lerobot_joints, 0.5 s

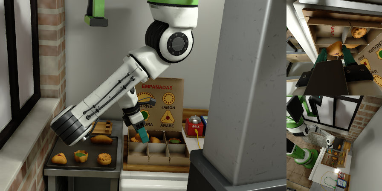R joints -92 49 114 121 -63 -80 -125, 598 -44 111, 0 -41 -91, 100 -1 1, 52. Torso joints 601. Base. Camera -514 373 696, 89 -32 -33, -32 -95 7
{"j1.pos": -92.4, "j2.pos": 48.9, "j3.pos": 114.4, "j4.pos": 121.3, "j5.pos": -63.1, "j6.pos": -79.8, "j7.pos": -124.8, "grip.pos": 55, "t1.pos": 600.6, "forward.pos": 0.0, "left.pos": 0.0, "turn_left.pos": 0.0}

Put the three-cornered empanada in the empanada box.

{"j1.pos": -83.5, "j2.pos": 45.8, "j3.pos": 118.3, "j4.pos": 119.9, "j5.pos": -59.8, "j6.pos": -80.2, "j7.pos": -119.5, "grip.pos": 53, "t1.pos": 600.6, "forward.pos": 0.0, "left.pos": 0.0, "turn_left.pos": 0.0}
